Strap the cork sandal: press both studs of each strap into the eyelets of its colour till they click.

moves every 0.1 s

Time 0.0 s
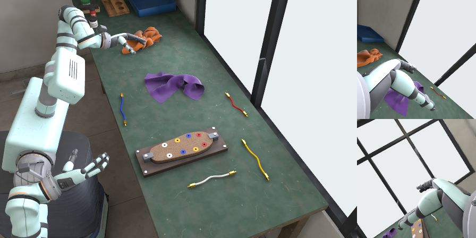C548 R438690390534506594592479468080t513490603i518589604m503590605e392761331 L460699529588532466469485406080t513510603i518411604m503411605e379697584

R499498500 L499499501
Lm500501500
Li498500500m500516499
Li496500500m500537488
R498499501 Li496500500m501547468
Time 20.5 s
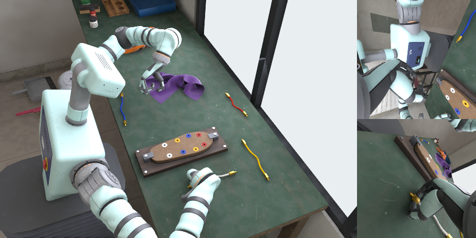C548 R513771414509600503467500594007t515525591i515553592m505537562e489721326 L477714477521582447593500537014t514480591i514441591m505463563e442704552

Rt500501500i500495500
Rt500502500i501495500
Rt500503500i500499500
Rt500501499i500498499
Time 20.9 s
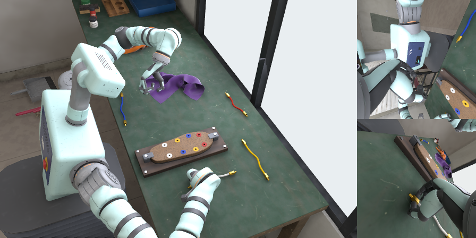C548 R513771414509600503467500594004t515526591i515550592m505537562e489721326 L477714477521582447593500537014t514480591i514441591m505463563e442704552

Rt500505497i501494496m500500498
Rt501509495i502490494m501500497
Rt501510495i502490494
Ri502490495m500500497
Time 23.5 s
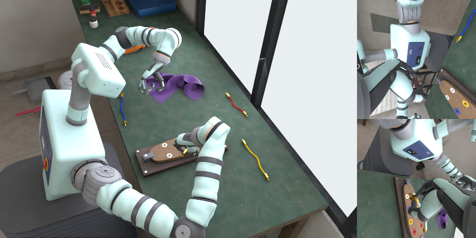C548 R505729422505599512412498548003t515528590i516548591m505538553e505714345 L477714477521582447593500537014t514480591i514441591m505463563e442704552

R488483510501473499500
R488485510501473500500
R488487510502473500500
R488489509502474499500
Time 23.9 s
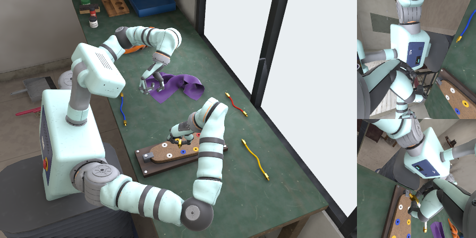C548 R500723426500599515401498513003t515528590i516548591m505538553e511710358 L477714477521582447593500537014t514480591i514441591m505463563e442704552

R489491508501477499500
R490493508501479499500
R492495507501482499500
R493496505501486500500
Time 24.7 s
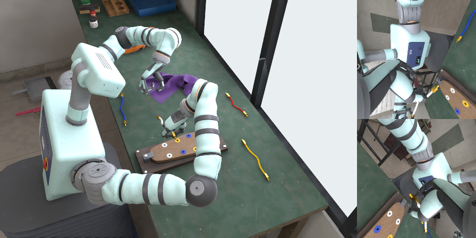C548 R494719431494598516407500464003t515528590i516548591m505538553e513704370 L477714477521582447593500537014t514480591i514441591m505463563e442704552

hold
hold
hold
hold
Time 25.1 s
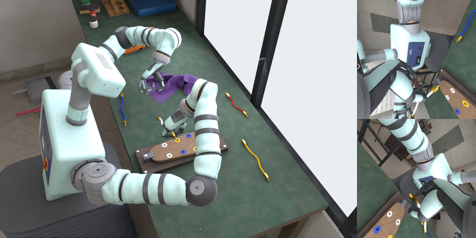C548 R495719431494599516407500463003t515528590i516548591m505538553e513703370 L477714477521582447593500537014t514480591i514441591m505463563e442704552

hold
hold
hold
hold
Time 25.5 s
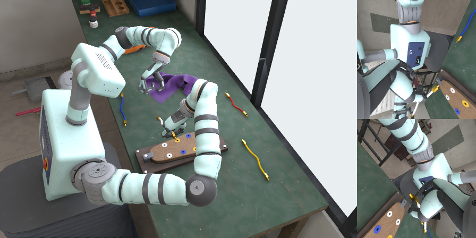C548 R495719431494599516407500464003t515528590i516548591m505538553e513703370 L477714477521582447593500537014t514480591i514441591m505463563e442704552

hold
L499500499498500501500t499505500i499495500
L500502498496501501500t499506500i499494500
Rt502510495i502489494 L502507496491502503500
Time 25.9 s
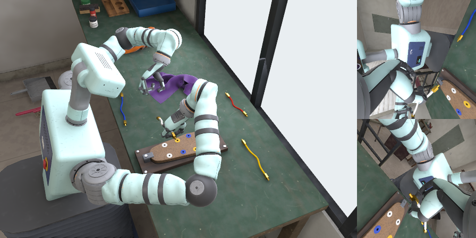C548 R495719431494599516407500464003t515528590i516548591m505538553e513703370 L477715476520580444593502536020t513483591i514438591m505463563e442706552

L504513493486503505500
L505517492483504506500t500501500
L505518491481505506500
R498498500 L505519490480505506500
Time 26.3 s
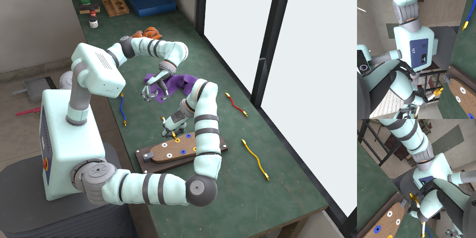C548 R495719431494599516407500464003t516528590i515548592m505538553e513703370 L479722472510566425594518528023t513485591i513436591m505463563e445718552

L505519489481504506500e507533493
L504517487484503505500e507528492
L503515485488503504500
L501511484493502502500
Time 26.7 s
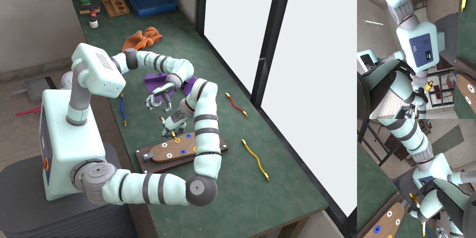C548 R494719431494599516407500464003t516528590i515548592m505538553e513704370 L481729467501547412594531518023t513485591i513436591m505463563e448731549

L499507485t500498500i500503500
L498505488t501495500i501505500
L499503491
L499502494500500500500i501505500
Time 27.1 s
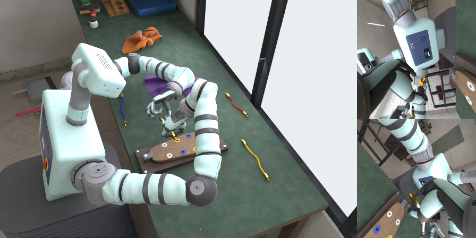C548 R494719431494599516407500464003t516528590i515548592m505538553e513703370 L481732461499544410593532515018t514482591i514440591m505463563e450734546

L499500497i500505500
Lt500498500i500505500
Lt500498500i500505500
Lt500497500i500505500
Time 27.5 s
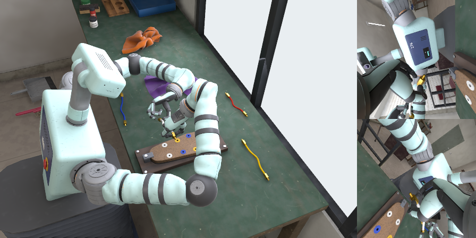C548 R494719431494599516407500464003t516528590i515548592m505538553e513703370 L481733460499544410593533515012t514479591i514445592m505463563e450734546

Lt501497500i501505500
Lt501496500i501505500
Lt500496500i500505500
Lt500496500i500505500
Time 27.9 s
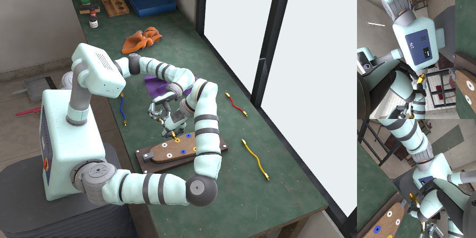C548 R494719431494599516407500464003t516528590i515548592m505538553e513703370 L481733460499544410593532515005t515475591i515451592m505463563e450734546

Lt500497500i501505500
Lt500501499i500501499
Lt500499498i500502498m500500499
Lt501496497i501504497m500500497
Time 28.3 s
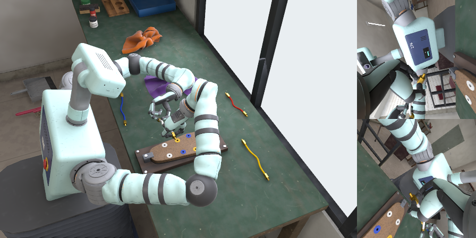C548 R494719431494599516407500464003t516528590i515548592m505538553e513703370 L481733460499544410593532515004t515475590i515453591m505463563e450734546

hold
Lt501494498i501506498m500500497
Li501506497m500500497
Lt501494498
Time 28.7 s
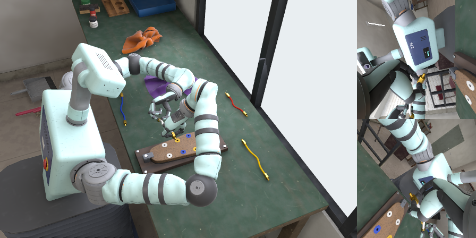C548 R494719431494599516407500464003t516528590i515548592m505538553e513703370 L481733460499544410593532515003t515474590i516453592m505463559e450734546

Lt501493497m500500497
Li501507496
Lm500500497
Lt501495498i501505497
Lt500498499i500502499m500500501
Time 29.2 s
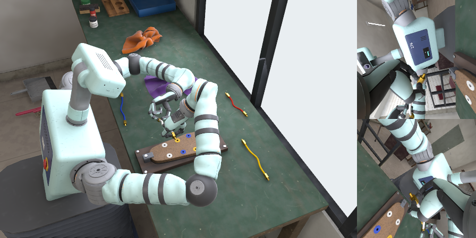C548 R494719431494599516407500464003t516528590i515548592m505538553e513703370 L481733460499544410593532515003t515474591i516453592m505463555e450734546

Lt500501500i500499500
Lt500502500i500498500
Lt500503500i500497500
Lt500503500i500496500
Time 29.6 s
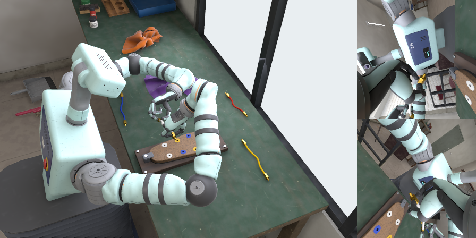C548 R494719431494599516407500464003t516528590i515548592m505538553e513703370 L481733460499544410593532515006t515476591i516452592m505463556e450734546

Li499494500m500500503
Lt500499500m500500504
Lm500500504
L498499499500499499500m500500503
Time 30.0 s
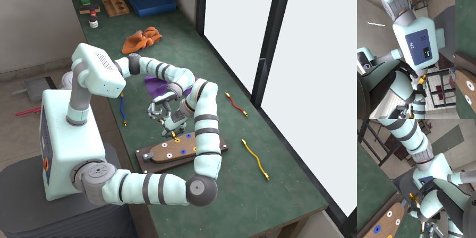C548 R494719431494599516407500464003t516528590i515548592m505538553e513703370 L481733460499544410593532515009t515477591i515446592m505463560e450734546

L498499499501497497500i499499500m500500502
L498499500503494494500
L498499500504490490500
L498499499505488487500
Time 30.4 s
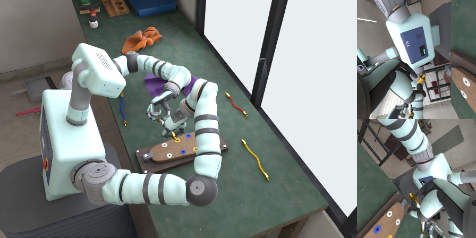C548 R495719431494599516407500464003t516528590i515548592m505538553e513703370 L482733460512546412594523525009t515476591i514445592m505464562e447733549

Rt500510496i502489493 L498499499506487486500
L498499499506486485500
L498500500506486485500
L498500499506486485500
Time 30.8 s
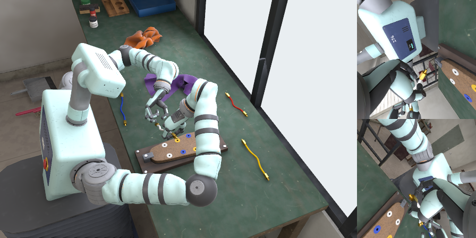C548 R494719431494599516407500464002t515528590i519548592m505538553e513704370 L482733460537548420590502543009t515476590i514445592m505463562e440729555

Rt502508496i498490493 L498500499506486485500
Rt502506497i497492494 L499501499506487486500
L499501499505489489500
Rt502507497i499492495 L499499499503493493500
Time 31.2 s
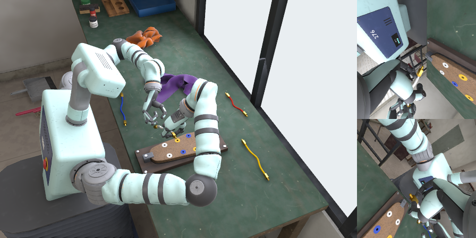C548 R494719431494599516407500464003t515527590i516548591m505538553e513703370 L483734460563543436576478561009t515476590i514445592m505463562e434723559

Ri501493496 L499499499502496496500t500497500i500503500
L499499499t500495500i501506500
L498498499500500499500
Rt501509497i502492496 Li501506500
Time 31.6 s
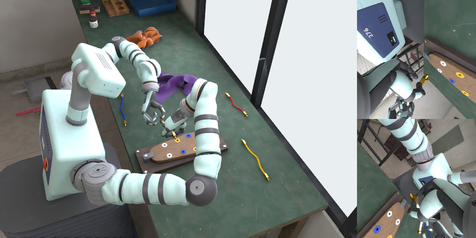C548 R494719431494599516407500464003t516527590i515548591m505538553e513704370 L483734460567542439573474563003t515472591i515450592m505463562e433722560

Li501506500
Rt501509496 Lt500499500i500506500
Ri501491495 Lt500498500i500505499
Lt500496500
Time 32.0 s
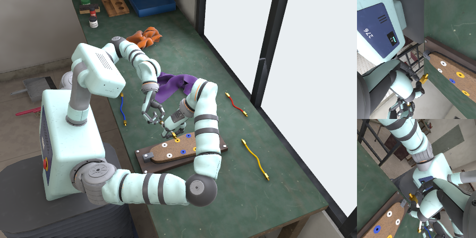C548 R494719431494599516407500464003t516527591i518548591m505538553e513703370 L483734460567542439573474563000t515470591i516456592m505463562e433722560

Lt500496500
Lt500496500
Rt501507497i498493495 Lt500495500
Rt501504498i498495497 Lt500499499i500502499
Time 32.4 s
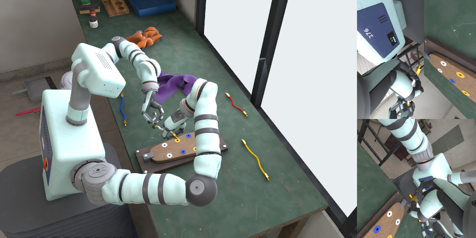C548 R494719431494599516407500464003t516527591i518548592m505538553e513703370 L483734460567542439573474563000t515467591i516457592m505463562e433722560

Ri498495497 Lt501498498i501503498m500500499
Li501504498m500500498
Rt500506497 Lt500498499m500500497
Lt500498499
